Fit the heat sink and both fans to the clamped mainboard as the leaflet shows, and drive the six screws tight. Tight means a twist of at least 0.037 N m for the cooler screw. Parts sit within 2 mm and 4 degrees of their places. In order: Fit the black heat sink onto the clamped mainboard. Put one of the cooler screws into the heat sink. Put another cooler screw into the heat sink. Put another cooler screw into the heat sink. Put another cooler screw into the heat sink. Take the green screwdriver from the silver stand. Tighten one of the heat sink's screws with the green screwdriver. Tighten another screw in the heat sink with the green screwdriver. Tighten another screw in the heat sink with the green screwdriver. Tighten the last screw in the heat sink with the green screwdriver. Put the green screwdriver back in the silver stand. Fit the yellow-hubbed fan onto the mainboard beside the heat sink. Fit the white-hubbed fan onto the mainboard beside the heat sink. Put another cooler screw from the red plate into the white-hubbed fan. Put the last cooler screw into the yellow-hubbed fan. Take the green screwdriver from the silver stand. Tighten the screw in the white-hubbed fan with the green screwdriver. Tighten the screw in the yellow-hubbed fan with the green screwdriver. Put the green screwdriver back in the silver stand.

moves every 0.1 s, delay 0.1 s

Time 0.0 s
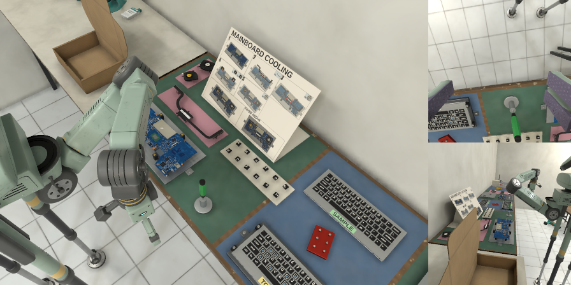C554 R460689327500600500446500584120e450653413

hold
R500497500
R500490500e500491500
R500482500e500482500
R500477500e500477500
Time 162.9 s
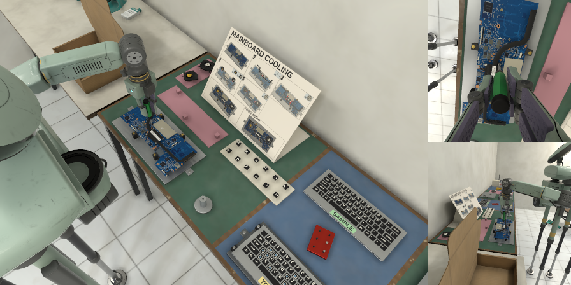C554 R446707435500600500579500562020e362661404

R500501500500562500500e500505502
R500501500500563500500e499499499
R500501500500562500500e500502501
R500501500500562500500e500498499
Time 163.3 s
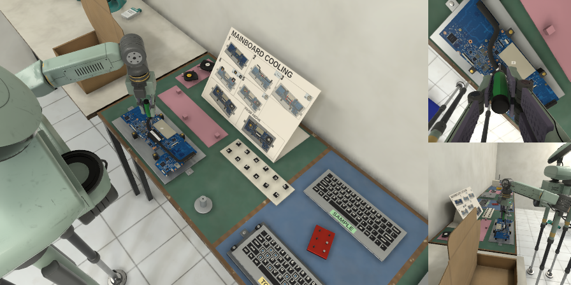C554 R446707435500600500598500479020e362662404

R500501500500561500500e501502501
R500501500500562500500e500498499
R500501500500563500500e501501501
R500501500500563500500e501498500
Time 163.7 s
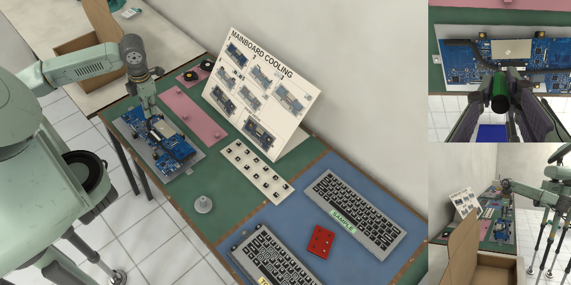C554 R446707435500600500548500412020e362662404

R500501500500563500500e501504502
R500501500500562500500e500498499
R500501500500562500500e500502501
R500501500500562500500e500497499
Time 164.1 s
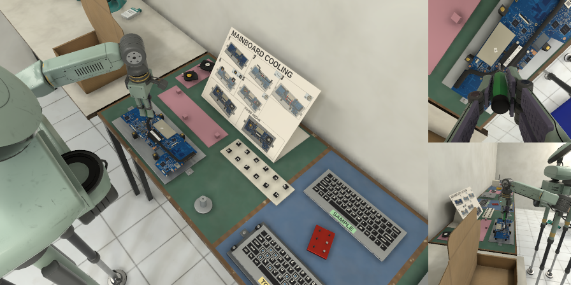C554 R446707435500600500463500407020e362662404

R500501500500562500500e500502501
R500501500500561500500e500498499
R500501500500563500500e500503501
R500501500500563500500e499499499
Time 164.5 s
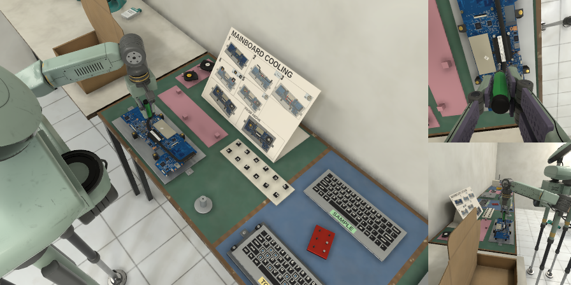C554 R446707435500600500405500469020e362662404

R500500500500557500500e499501500
R500498500500535500500
R500496500500506500500
R500496500500474500500
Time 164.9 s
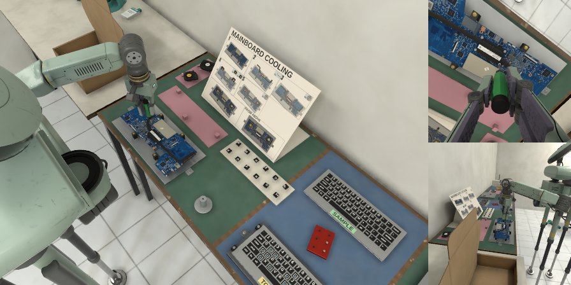C554 R446707435500600500405500531020e362662404

R500498500500452500500
R500500500500441500500e500482492
R500500500500440500500
R500500500500439500500e501486494
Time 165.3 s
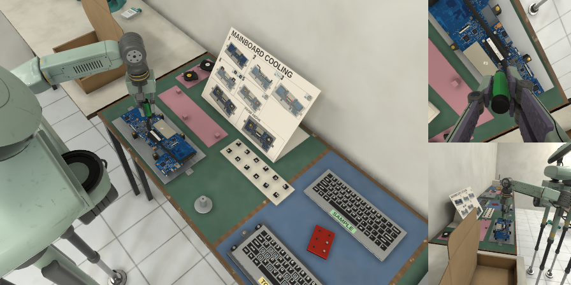C554 R446706435500600500406500467020e362654401

R500499500500438500500e500492496
R500500500500438500500e500501500
R500500500500439500500e501499500
R501500500500438500500e500503502
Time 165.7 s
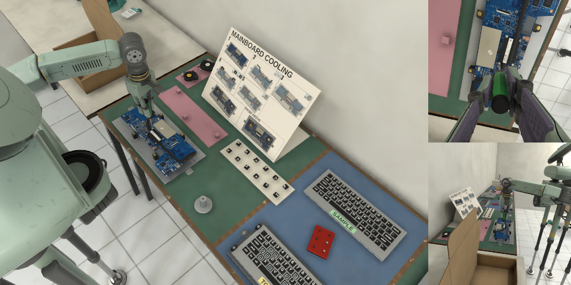C554 R446706435500600500463500407020e363653400

R501500500500438500500e501496499
R500501500500439500500e500500500
R500500500500438500500e500498499
R500500500500438500500e500502501
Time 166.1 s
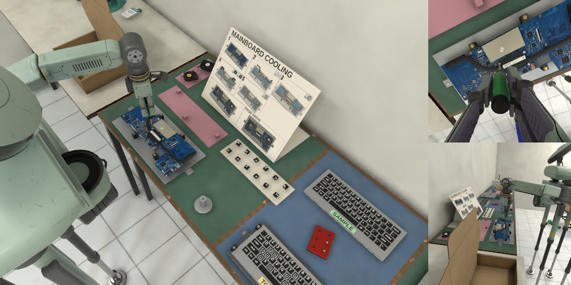C554 R446706435500600500548500412020e363652400

R500500501500439500500e500502501
R500500501500438500500e501499500
R500500500500439500500e500502501
R499499500500439500500e500497498
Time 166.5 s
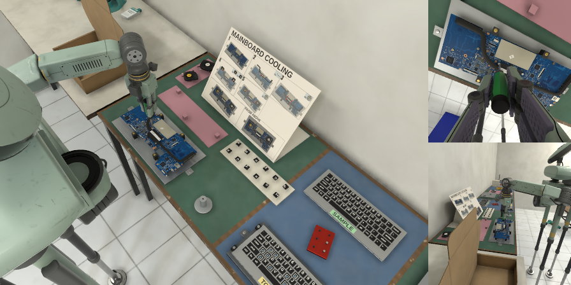C554 R446706435500600500598500480020e363653400

R500500500500440500500e500500500
R499500500500438500500e501496498
R500500500500439500500e501499500
R499500500500438500500e500501500
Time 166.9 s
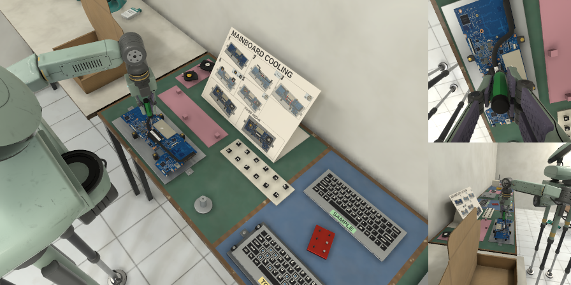C554 R446706435500600500580500561020e363652400

R500499500500443500500
R500500500500462500500e501492496
hold
hold
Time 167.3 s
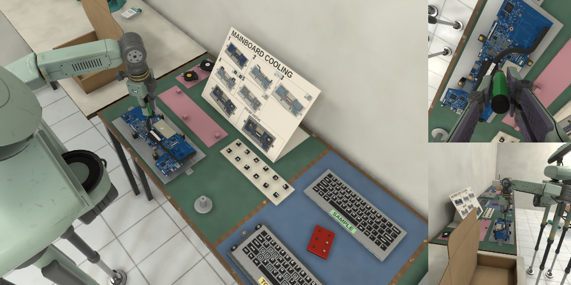C554 R446706435500600500527500596020e363650399

R500500500500500500500
hold
hold
R500502500
R500504500500504500500
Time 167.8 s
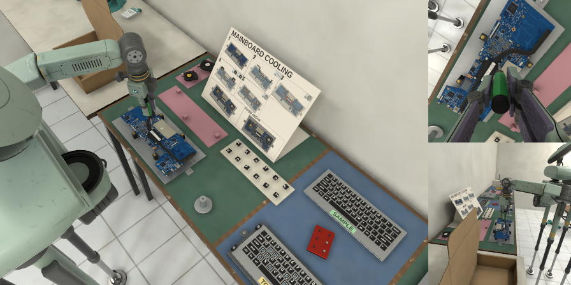C554 R446706435500600500526500597020e363650399

R500504500500524500500
R500502500500546500500
R500501500500558500500
R500501500500563500500
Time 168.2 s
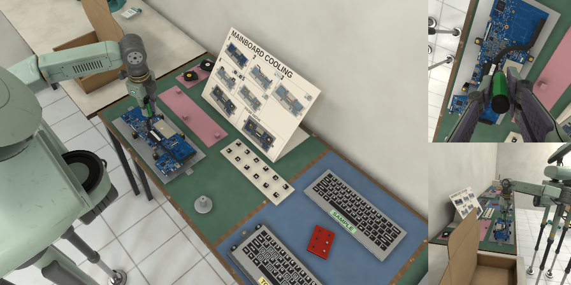C554 R446707435500600500563500578020e362656402

R500501500500563500500
R500501500500562500500e501511505
R500501500499561500500e501506503
R500501500500561500500e501499500
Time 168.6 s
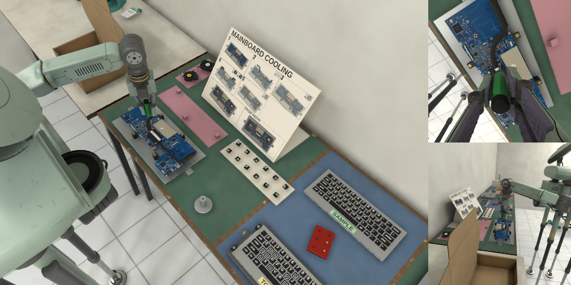C554 R446707435500600500600500502020e362662404

R500501500500563500500e501504502
R500501500500563500500e500497499
R500501500500561500500e501501501
R500501500500562500500e500498499
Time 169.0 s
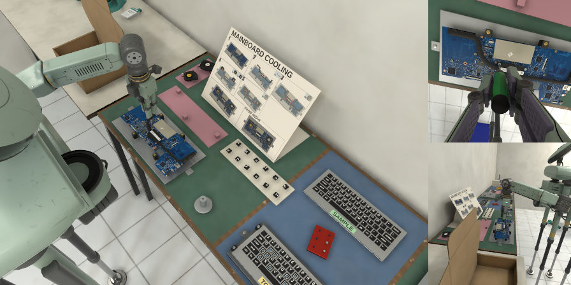C554 R446707435500600500565500424020e362662404

R500501499500562500500e500503501
R500501499500563500500e500498499
R500501500500562500500e500502501
R500501500500563500500e501499500
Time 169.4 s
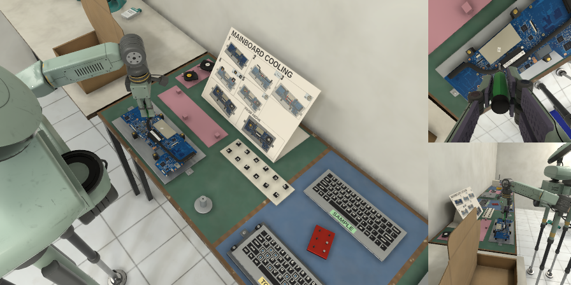C554 R446707435500600500484500401020e362662404

R500501500500563500500e500503501
R500501500500563500500e500498499
R500501500500562500500e500502501
R500501500500562500500e500498499
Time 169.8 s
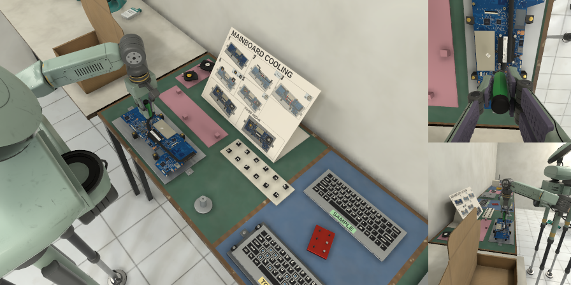C554 R446707435500600500414500449020e362662404

R500501500500562500500e500503501
R500500500500558500500e500497499
R500498500500535500500
R500496500500509500500
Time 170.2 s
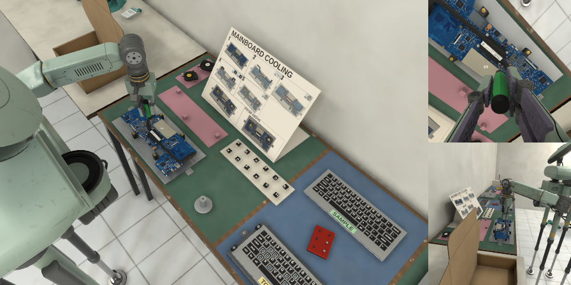C554 R446707435500600500404500528020e362662404

R500496500500490500500e501491497
R500498500500483500500
R500500500500480500500
R500500500500479500500
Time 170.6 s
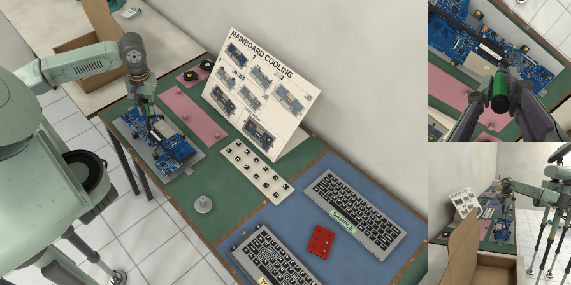C554 R446706435500600500401500516020e362658403

R500500500500479500500
R500500500500477500500e500498499
R500500500500464500500
R500500500500450500500
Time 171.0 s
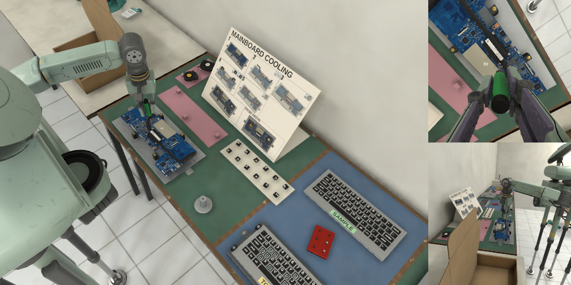C554 R446706435500600500401500483020e362656402

R500499500500442500500e501490496
R500499500500439500500e501497499
R501500500500439500500e500502501
R500500500500439500500e502496499
